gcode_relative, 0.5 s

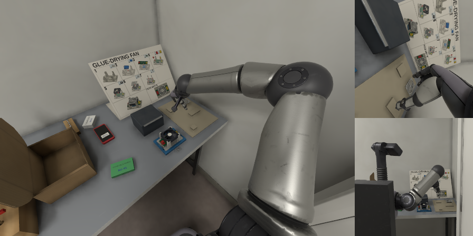R 582 -290 102, 7 -37 -93, 97 23 -2, 46, tips 13 -2 105, 13 77 107, 5 37 62, -9 34 55. Base. Head -27 44. Camera 124 -39 512, 64 -33 -70, -46 -89 0

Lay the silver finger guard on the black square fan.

G91 G1 X70.2 Y-65.7 Z-28.5 A-6.8 B-2.1 C-0.3 S46.3
